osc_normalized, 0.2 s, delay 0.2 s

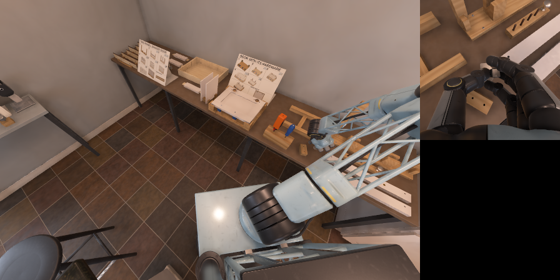R 429 -598 104, 6 -64 -76, -100 -9 0, 9, tips 0 -10 173, 30 0 174, 0 22 179, -30 -3 173. Base. Head -8 56. Camera 11 194 922, 56 -7 -83, -13 -99 0

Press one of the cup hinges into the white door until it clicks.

[0.000, 0.000, 0.000, 0.000, 0.000, 0.000, 1.00, 0.000, 0.010, -0.001, 0.000, -0.007, 0.000, 0.000, -0.008, -0.002, 0.000, 0.000, 0.000, 0.000, 0.000, 0.000, 0.000, 0.000]
